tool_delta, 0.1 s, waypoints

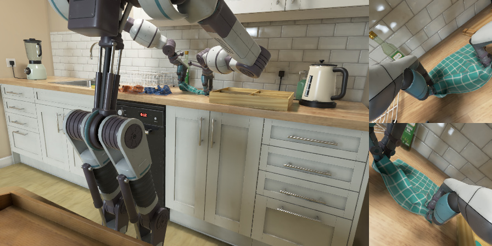R 151 198 1570, 1 100 0, 40 0 92, 0, tips 20 43 153, 28 60 154, 7 60 153. L -19 140 1682, 0 100 1, -54 1 -84, 0, tips 24 -47 153, 26 -66 155, 6 -57 153. Base. Camera 1128, 1 25 97, 100 -3 0

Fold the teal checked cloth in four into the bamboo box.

R498500502500500500500t504529489i500482491m500493497 L501499501500500500500t501473489i503521491m501505496 B500500500
